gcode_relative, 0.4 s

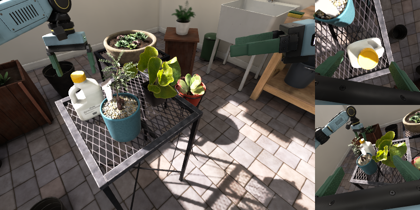R 450 -136 357, 29 89 -34, 90 -38 -22, 110. L 550 336 202, -19 -6 -98, -27 96 0, 102. Camera 102 8 503, 71 7 -70, 10 -100 0

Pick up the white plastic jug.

T1 G91 G1 X0.0 Y-0.1 Z0.0
T2 G91 G1 X-3.6 Y5.9 Z11.2 A-5.6 B1.1 C13.9 S110.0
